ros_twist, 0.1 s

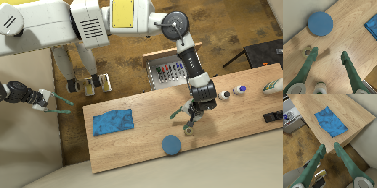R 429 35 395, 29 54 -79, 88 -47 0, 28. L 637 618 337, 26 -36 -90, -79 -62 2, 78. Camera 629 394 1238, -21 5 -98, 22 97 0

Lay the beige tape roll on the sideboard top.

right_twist: {linear: {x: 0.000, y: 0.000, z: 0.000}, angular: {x: 0.00, y: 0.00, z: 0.00}}
right_gripper: {position: 0.028}
left_twist: {linear: {x: 0.103, y: 0.176, z: -0.050}, angular: {x: 0.10, y: 0.10, z: 0.37}}
left_gripper: {position: 0.083}
